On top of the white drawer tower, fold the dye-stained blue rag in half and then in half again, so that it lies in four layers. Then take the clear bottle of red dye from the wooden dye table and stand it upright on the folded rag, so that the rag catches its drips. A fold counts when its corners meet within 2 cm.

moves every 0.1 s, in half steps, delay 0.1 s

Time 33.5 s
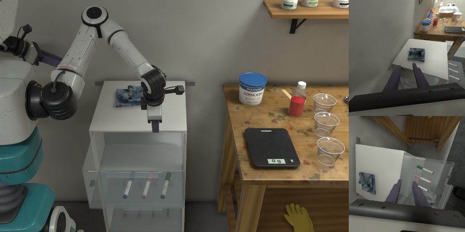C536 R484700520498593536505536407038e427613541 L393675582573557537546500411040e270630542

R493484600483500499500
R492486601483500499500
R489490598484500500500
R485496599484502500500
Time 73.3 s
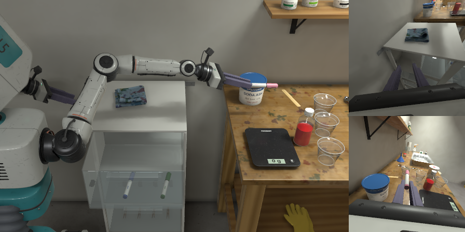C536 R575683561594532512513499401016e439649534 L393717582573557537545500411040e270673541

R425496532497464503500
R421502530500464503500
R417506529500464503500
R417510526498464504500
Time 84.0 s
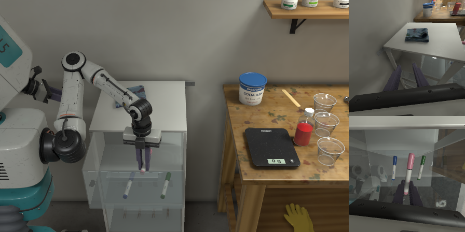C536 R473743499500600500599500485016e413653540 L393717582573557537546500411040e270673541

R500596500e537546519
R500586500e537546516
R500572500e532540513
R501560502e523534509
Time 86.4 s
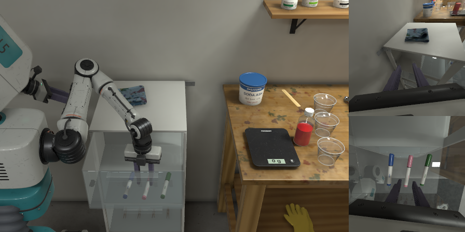C536 R473756499500600500599500487038e421661543 L393717582573557537546500411040e270673541

R500398497498496501500
R500398497498494501500e467454476
R500400497500494500500e468456475
R500400497500496500500e471462475
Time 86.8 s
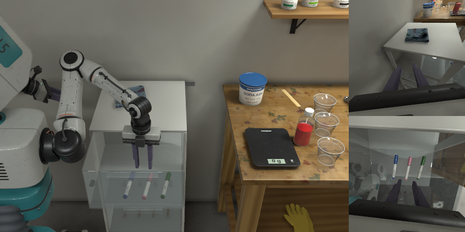C536 R473734498500600500600500491038e412651538 L393717582573557537546500411040e270673541

R501406483498496501500e486462475
R506418458498494501500e508454469
R511442433498492501500e533450467
R513472413498492501500e553450463
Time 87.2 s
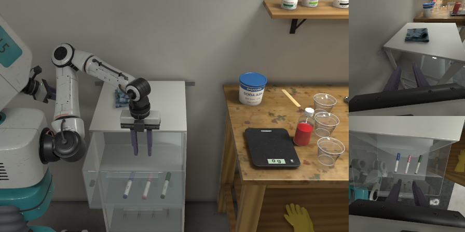C536 R474715492501600500600500494038e409642532 L393717582573557537545500411040e270673541

R514496402498494501500e566452460
R515512401500496500500e572458455
R512532419499496498500e566470460
R507560447497496500500e556484473
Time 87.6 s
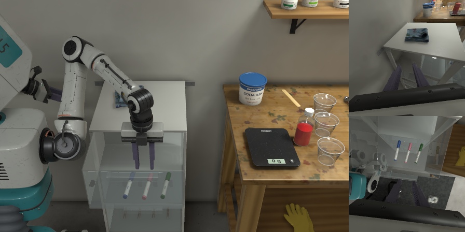C536 R477716470500600501600500499038e426629521 L393717582573557537545500411040e270673541

R505572475e548496486
R502564493e535504494
R500542500
R498518501
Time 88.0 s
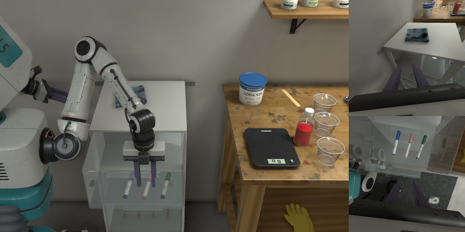C536 R478729467500600500600500500038e434629519 L393717582573557537545500411040e270673541

R500504500
hold
hold
hold
R500500518
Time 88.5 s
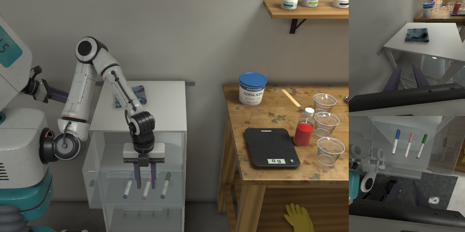C536 R478730467500600500600500500038e435629519 L393717582573557537546500411040e270673541

R500500537
R500500552
R500500565e456518529
R501500578e448522528
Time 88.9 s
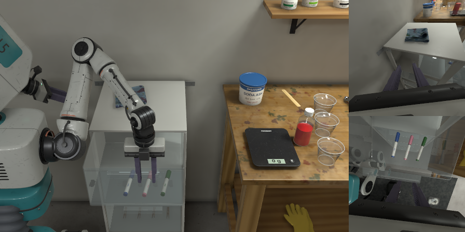C536 R478730475500600499600500500038e430632523 L393717582573557537546500411040e270673541

R500500587e445528531
R501500591e445532531
R502500592e448532525
R501500591e453530519
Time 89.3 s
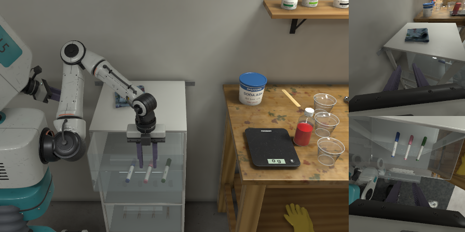C536 R478730494500600499600500500038e418638530 L393717582573557537546500411040e270673542

R501500588e460526515
R499500579
R500500571
R499500558
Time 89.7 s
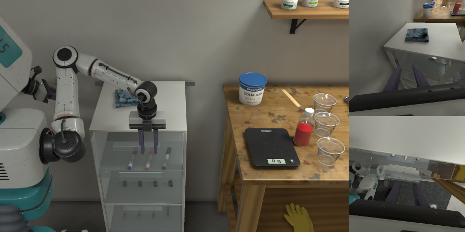C536 R478730512500600499600500500038e408645534 L393717582573557537546500411040e270673541

R502500548
R501500541e493504501
R500500534
R500498518
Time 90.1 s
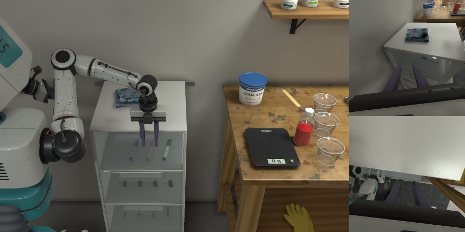C536 R478730524500600499600500500038e405648536 L393717582573557537546500411040e270673541

hold
hold
hold
Re506470482
Re510442463
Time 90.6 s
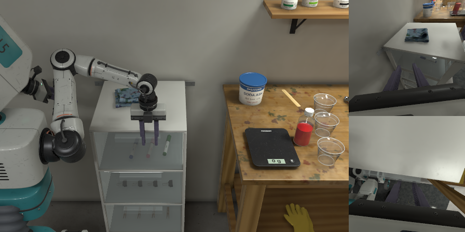C536 R478730523500600499600500500038e405649536 L393717582573557537546500411040e270673541

Re515434453
Re518436450
Re523438447
Re526442444
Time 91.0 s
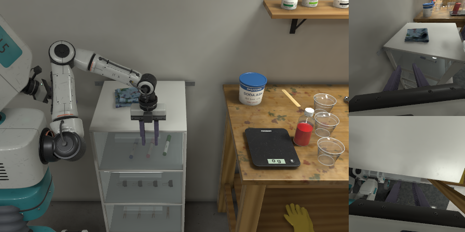C536 R478730523500600499600500500038e407636527 L393717582573557537545500411040e270673541

Re529448444
Re532452444
Re535456442
R500494503503500500482e533460440
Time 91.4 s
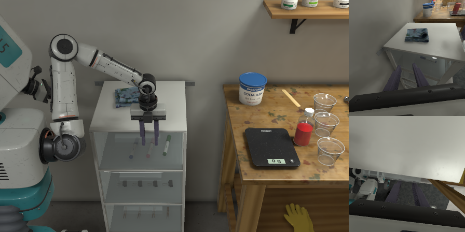C536 R478730523500600499600500500038e413625516 L393717582573557537545500411040e270673541

R497472497e513466442
R494442490e484474450
R488420489e462484461
R484412503e454492473
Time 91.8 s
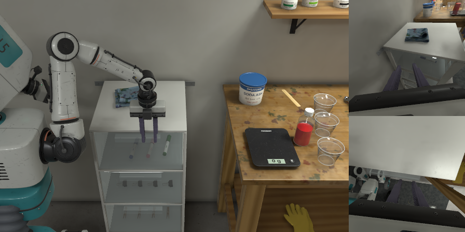C536 R477724523500600500600500500024e415618505 L393717582573557537545500411040e270673541

R476420531498498501500e464494476
R468434556e482492473
R465460574498496501500e497494487
R465482585501494502500e505500503
